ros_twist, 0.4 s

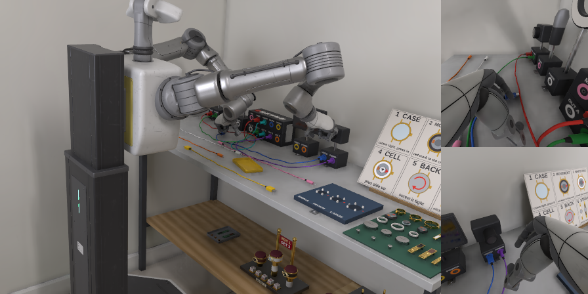R 646 -280 146, 40 42 -81, 72 -70 0, 22, tips 15 24 122, 17 77 124, 7 47 80, -11 44 71. L 645 226 25, 56 13 -82, 21 -98 -1, 34, tips 14 -16 126, 16 -85 127, 7 -47 80, -11 -43 71. Base. Camera -718 -1358 655, 60 73 -32, 78 -62 6

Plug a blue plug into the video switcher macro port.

right_twist: {linear: {x: 0.000, y: 0.000, z: 0.000}, angular: {x: 0.00, y: 0.00, z: 0.00}}
right_gripper: {position: 0.022}
right_thumb: {thumb_x: 0.000, thumb_y: 0.000, thumb_z: 0.000}
right_index: {index_x: 0.000, index_y: 0.000, index_z: 0.000}
right_middle: {middle_x: 0.000, middle_y: 0.000, middle_z: 0.000}
right_ring: {ring_x: 0.000, ring_y: 0.000, ring_z: 0.000}
left_twist: {linear: {x: 0.004, y: -0.014, z: -0.016}, angular: {x: 0.00, y: 0.00, z: 0.00}}
left_gripper: {position: 0.034}
left_thumb: {thumb_x: 0.000, thumb_y: 0.000, thumb_z: 0.000}
left_index: {index_x: 0.001, index_y: -0.003, index_z: -0.001}
left_middle: {middle_x: 0.000, middle_y: 0.000, middle_z: 0.000}
left_ring: {ring_x: 0.000, ring_y: 0.000, ring_z: 0.000}
cmd_vel: {linear: {x: 0.000, y: 0.000}, angular: {z: 0.000}}
